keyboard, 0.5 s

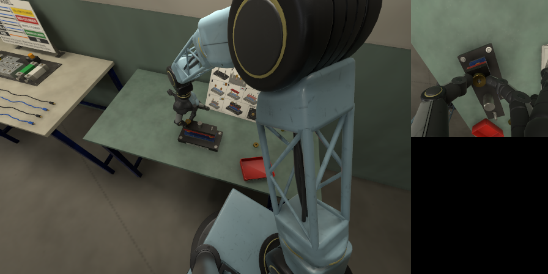R -89 676 500, 0 100 0, 65 0 76, 24, tips 0 -25 175, 30 120 160, 0 22 178, -30 120 161. Camera 821, 0 86 51, 100 0 0

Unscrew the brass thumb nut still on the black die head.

> r1 q52 x15 thumb 0 -1 0 index 0 -11 7 middle 0 2 1 ring 0 -10 6
